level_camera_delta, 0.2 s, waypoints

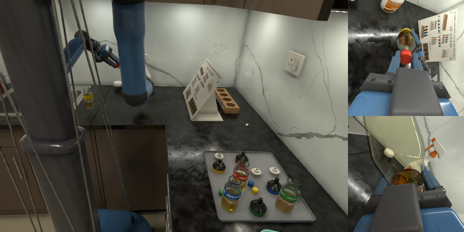R -217 457 1300, -41 14 90, 55 -75 37, 78. L -314 344 1220, 62 67 41, 78 -56 -28, 31. Base. Camera 616, 2 48 88, 100 -5 0

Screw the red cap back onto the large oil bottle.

R499498499500500500497 L500501499536538523494 B500500500
